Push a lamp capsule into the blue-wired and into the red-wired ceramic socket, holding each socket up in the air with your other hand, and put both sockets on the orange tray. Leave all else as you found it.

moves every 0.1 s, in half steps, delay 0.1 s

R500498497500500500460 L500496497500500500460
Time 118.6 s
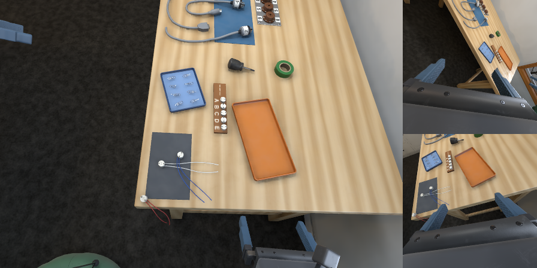C565 R545629262504564577600501494110e549675124 L402614364576556532560456433110e291684317

R494500500500500500460 L508500497501500501460
R485502508503502500460 L521506498504502501460
R469506515503502500460 L542512501507506501460
R453512524503502500460 L567522502511508502460
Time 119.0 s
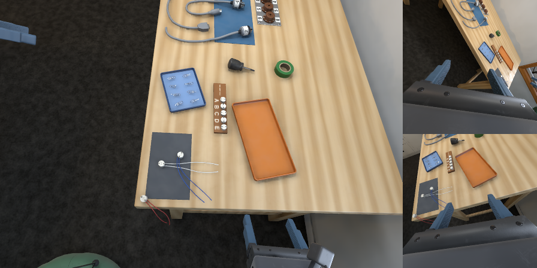C565 R541630264504564577600501493062e548676127 L407616364576556532559459431068e291683318

R443516532504504498464 L582528503513508504460
R440518534504506498500 L588530503514510505468
R437516535504506498500 L591530503516510504500
R435516535506504500500 L592530501516510504500
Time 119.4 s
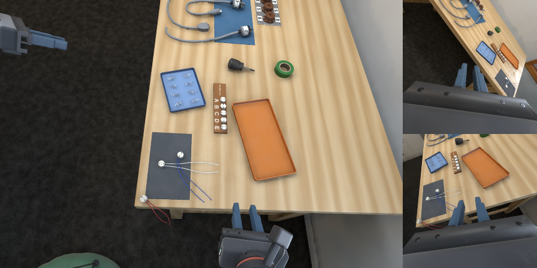C565 R528634272508561578599501489026e545682136 L426624365576556532556468423015e295679324

R437516535506504500500 L591530503516510504500
R437518535504504498500 L591530503516510504500e555502529
R435518535504504498500e468536555 L593532503516510504500
R436516533506504500500 L593530503516510504500
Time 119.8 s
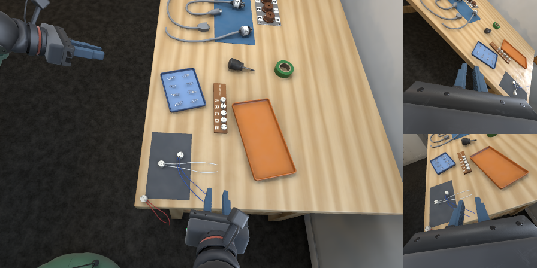C565 R515639280511559580599500486026e539688146 L445631367577555533551479416015e306678331

R436516536506504500500 L593530503516510504500
R437516535504504498500 L591530503516510504500
R437518535504504498500 L591530503516510504500
R440518534506504500500 L593530503516510504500
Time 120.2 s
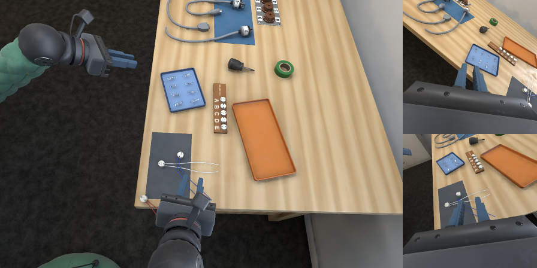C565 R501643289514556582599500483026e532695158 L466639368577554533545491411015e321680336

R454520534506504500500 L586530504514510502500
R470524535 L582534506511508502500
R487524534 L567534508507506501500
R497526533 L554532510504502501500
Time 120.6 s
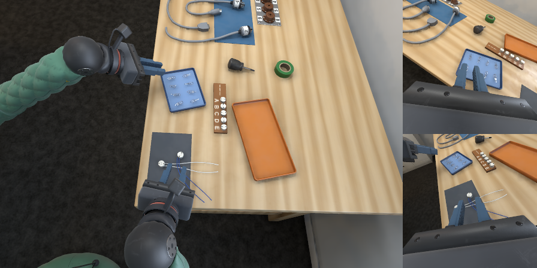C565 R494649297516554583598500481026e526699164 L483647370578553533539499408015e334684337

R504522525 L537528510
R505514515 L524516506
R502506507501500499500 L513508504
L504500501
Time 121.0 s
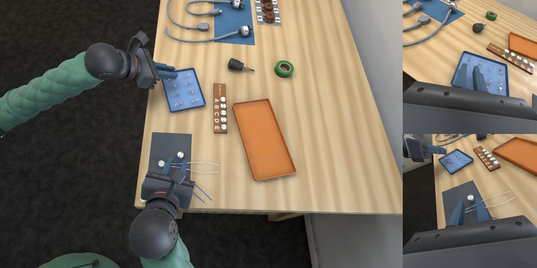C565 R495653301516554583598500481026e525700165 L489652372578553533539500408015e339686336

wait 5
L500496497
hold
R500496497
R498494496 L500494494
hold
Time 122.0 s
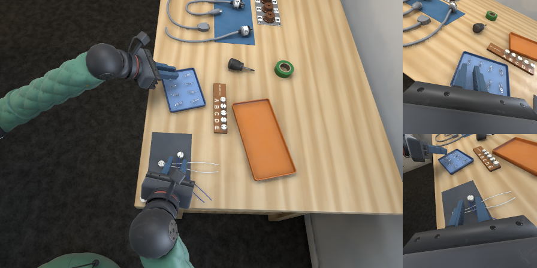C565 R495653301516554583598500481026e525700165 L489652372578553533540500408015e339686336

hold
hold
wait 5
R502502504500502500500 L506500503501502499500
R503508511500504500500 L513506507501504499500
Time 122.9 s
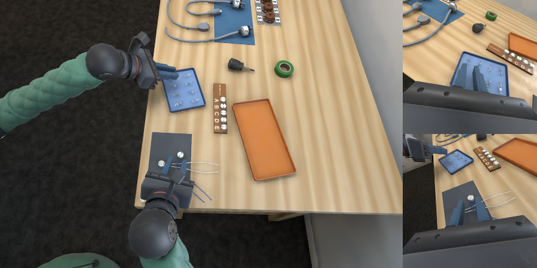C565 R495653302517554583598500480026e524701166 L490652372578552533539500408015e340686336

R505512518500504500500 L520514511500504500500
R505514521500506500500 L524516512500504500500
R505514518 L523514508500504500500
R505514515 L517512505
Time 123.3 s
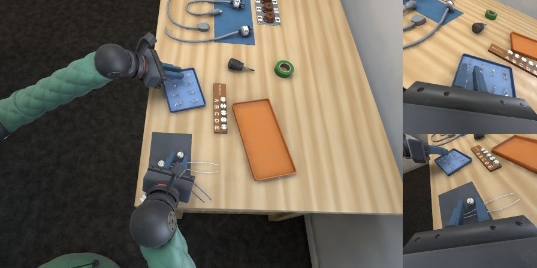C565 R496656306520554582597500477026e522702168 L495656375579552531536500407015e343686336

R502508510 L511508502
R500504506 L507504501
R500502503
L501496499
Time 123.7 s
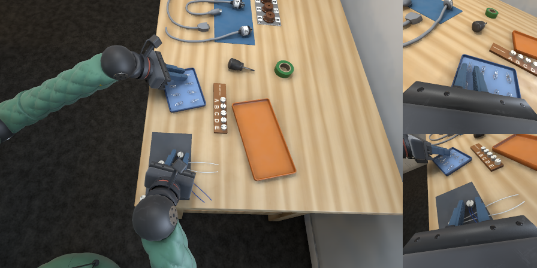C565 R496658308520554582597500477026e522702168 L496658376579552530536500407015e344687335

hold
R500498497500500500475 L500496497500500500485
hold
hold
hold
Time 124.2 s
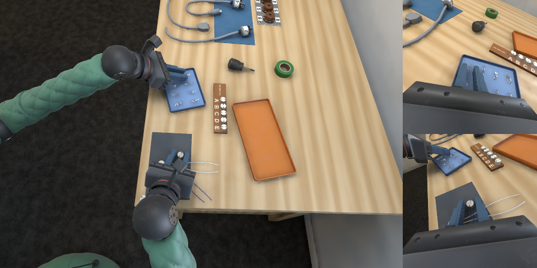C565 R496658308520554582597500477016e522702168 L496658376579552530536500407008e344687335

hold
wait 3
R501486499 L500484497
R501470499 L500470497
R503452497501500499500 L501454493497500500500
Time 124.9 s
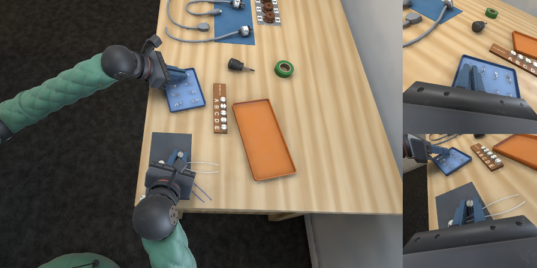C565 R497657308520554582597500477016e522701170 L497656376580552530536500407007e345686336

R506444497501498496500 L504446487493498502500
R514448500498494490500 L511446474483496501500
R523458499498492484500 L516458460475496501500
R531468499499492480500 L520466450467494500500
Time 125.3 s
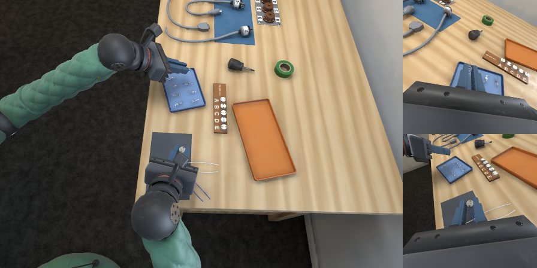C565 R499647309520553582598494480017e529694174 L498646372579555527538491408008e353684339

R533476500499492480500 L520470447465494500500e563512491
R534476499499490477500 L521470446463494501500
R531476499499490477500 L521472446463492501500
R531476499498490479500 L522468444465492500500
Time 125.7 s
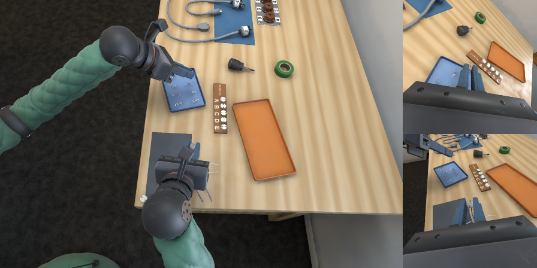C565 R506642309523550583597479486016e536687171 L502640361578561515542468415007e365685337

R531478499498490479500 L522470444465494500500
R534476499499490477500 L521470446463494501500
R533476500499490480500 L521470446463494501500
R533476500498490479500 L521470443463494501500e566512477
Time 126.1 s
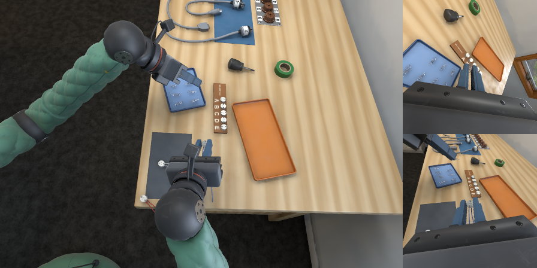C565 R513637309525548584593463494016e543679168 L507634350577564502546446430007e377686334

R531478499499490477500 L522470444465492500500
R534476499499490477500 L522468444463492498500
R534476499498492479500 L521468446463494501500
R531476499498490479500 L522468444463494501500
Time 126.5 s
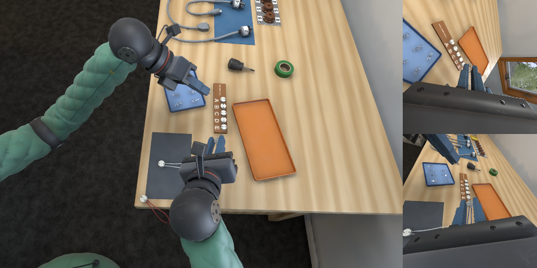C565 R520633310526545586586448501016e549672164 L512629338577562489550429450007e390688329

R531476499499490477500 L522468444465494500500
R530476500499490477500 L521468446465494500500e558514461
R533476500498490479500 L520468447462492500500
R533476500498490479500 L522468447462492500500
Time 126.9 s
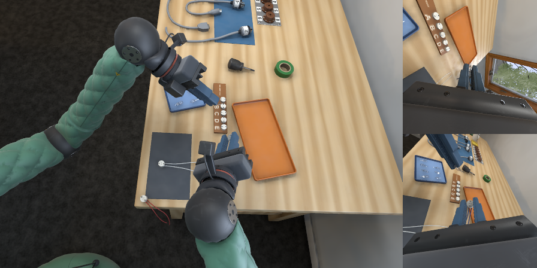C565 R527628310527541587575435507016e554664160 L517622327578558476552419474007e402691322

R530476500499490477500 L522466447465494500500
R530478500499492477500 L520466447465494500500
R528476502499492480500 L521468448465494500500
R521478501499492483500 L523476458470494500500e545512455
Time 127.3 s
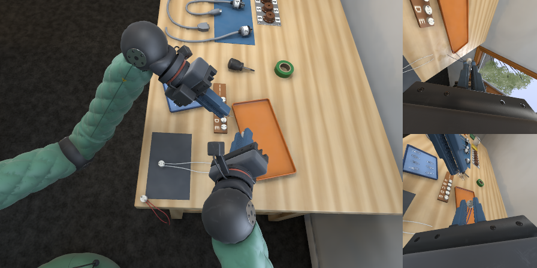C565 R535624311528538588563423513016e558658156 L522616315580549465553415500007e413693313

R513480498500494486500 L522484468476496499500e537512458
R501482499500496492500 L522498482486498500500
R493486499 L521508495494498500500
R490492499499500499500 L516508501
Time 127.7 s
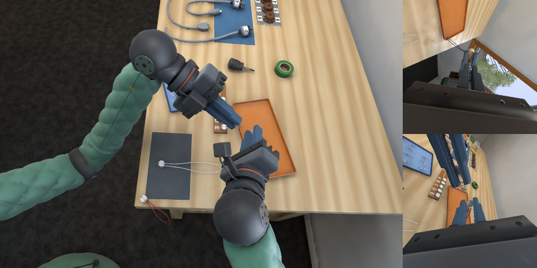C565 R537620311527536589556418516016e560654155 L527614310580544460553416514007e419694307

R492494500 L509504503
R494494500
L499498501
hold
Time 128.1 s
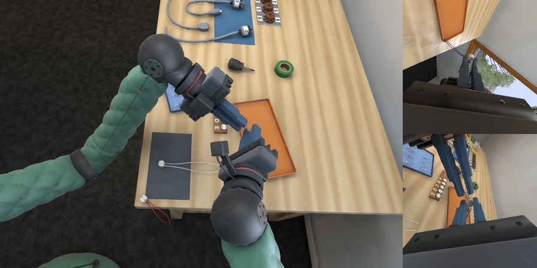C565 R536620310528536589555418516016e560654156 L530615310581544460553416514007e419694307

L497498500
hold
hold
hold
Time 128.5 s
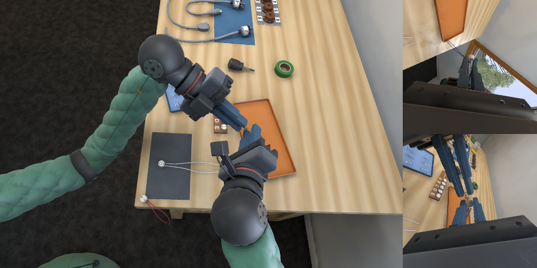C565 R536620311527536589555418516016e560654156 L530616310581544460553416514007e419694307

hold
hold
R494496500 L496498502
hold
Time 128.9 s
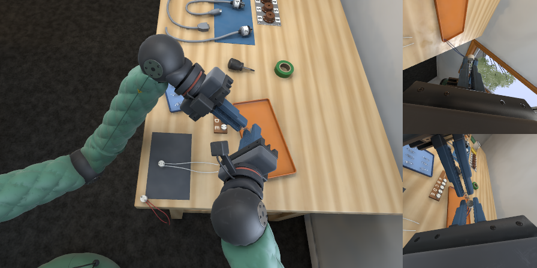C565 R536620311527536589555418516016e560654156 L530616310581544460553416514007e419694307

R496498502
L497496500
hold
R497496500
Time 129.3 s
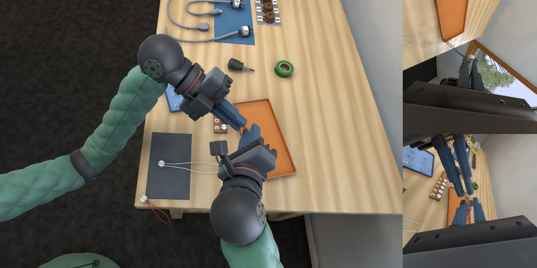C565 R536620311528536589555418516016e560654156 L529616310581544460553416514007e419694307

hold
hold
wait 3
L499498499501498501500
L500498497504494501500
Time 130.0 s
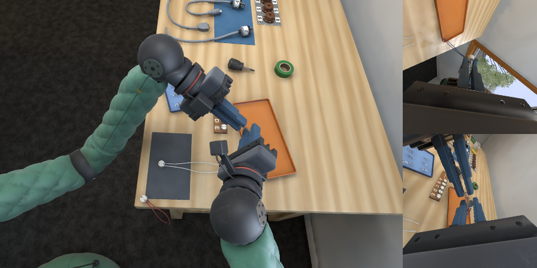C565 R536620311527536589555418516016e560654156 L530616310581544461553416514007e419694307

L500498497504492501500
L500498497506492503500
L501498496507492501500
L501496496507492501500
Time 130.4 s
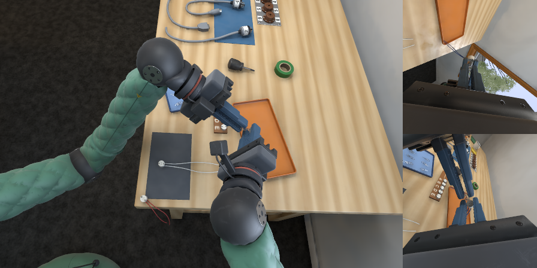C565 R536620311527536589555418516016e560654156 L530616310582547468553417514007e418694308

L503498497504494501500
L503500500501496501500
L504502501
L504502501
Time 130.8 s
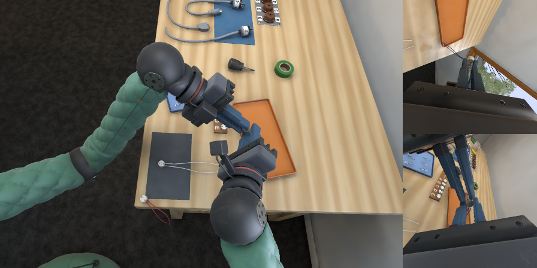C565 R536620311528536589555418516016e560654156 L532617309583549472554417514007e418693308

L504502501
L503502503
L501500501
hold
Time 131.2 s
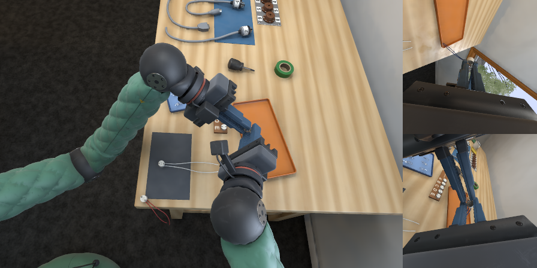C565 R536620311528536589555418516016e560654156 L532617310583549471554417514007e419694308

hold
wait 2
L504502501
L506504503
L509506503
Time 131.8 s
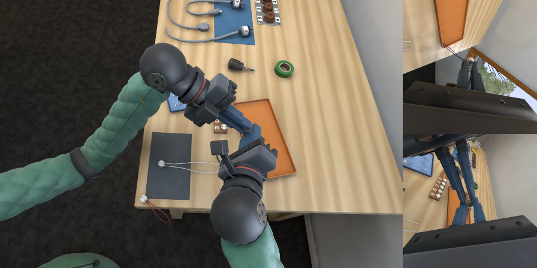C565 R536620311528536589555418516016e560654156 L533617310583549471554417514007e419694308

L511508502
L510508504
L509506503
L503502503497504500500
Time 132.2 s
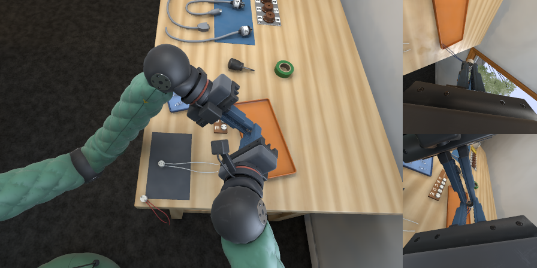C565 R537621311528537589555418516016e560654156 L534618310583548471554417514007e419694308

L500500503494508497500
L500500503491512497500e508504488
L500500503490514496500
L500500503491510497500
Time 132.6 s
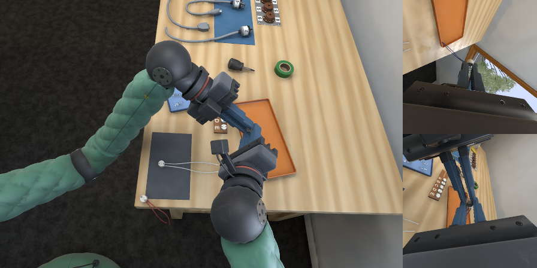C565 R536620311528536589555418516016e560654156 L534618311580545462554417514007e420694306

hold
L501500501504494501500
L504502498509488503500
L506502500509486503500
